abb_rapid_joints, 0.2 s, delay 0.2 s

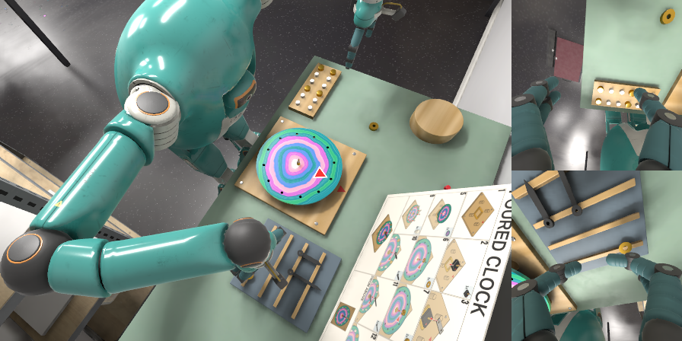R joints 100 109 -74 123 -72 80 -31, 389 -363 905, -3 7 -100, -36 -93 -6, 51, tips 0 -29 133, 12 20 129, -12 57 147. L joints 107 88 -58 128 -69 97 -21, 385 239 974, -1 0 -100, 0 -100 0, 110, tips 0 64 145, 12 -63 147, -12 -62 147. Torso joints 389. Base. Camera 489 -436 1594, -27 33 -90, 88 46 -10
T_ROB_R: MoveAbsJ [100.3,108.8,-73.6,123.3,-72.2,80.3,-31.4], vmax, fine, tool0;
T_ROB_R: g_MoveTo 50.7;
T_ROB_R: Set_thumb [0.0,-29.3,133.1];
T_ROB_R: Set_index [11.5,19.9,129.4];
T_ROB_R: Set_middle [-11.5,57.0,147.3];
T_ROB_L: MoveAbsJ [107.2,88.1,-57.6,128.4,-69.1,96.8,-21.5], vmax, fine, tool0;
T_ROB_L: g_MoveTo 109.8;
T_ROB_L: Set_thumb [0.0,64.3,145.3];
T_ROB_L: Set_index [11.5,-62.6,146.8];
T_ROB_L: Set_middle [-11.5,-62.5,146.9];
Set_torso [389.0];
Set_base [0.0,0.0,0.0];

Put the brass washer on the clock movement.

T_ROB_R: MoveAbsJ [97.9,114.1,-75.0,123.6,-75.0,78.3,-46.9], vmax, fine, tool0;
T_ROB_R: g_MoveTo 41.3;
T_ROB_R: Set_thumb [0.0,-25.3,129.1];
T_ROB_R: Set_index [11.5,22.3,130.8];
T_ROB_R: Set_middle [-11.5,40.7,141.5];
T_ROB_L: MoveAbsJ [108.4,88.4,-59.1,128.2,-69.0,96.5,-22.6], vmax, fine, tool0;
T_ROB_L: Set_thumb [0.0,64.3,145.2];
T_ROB_L: Set_index [11.5,-63.0,146.8];
T_ROB_L: Set_middle [-11.5,-62.7,146.8];
Set_base [-0.1,0.2,0.0];
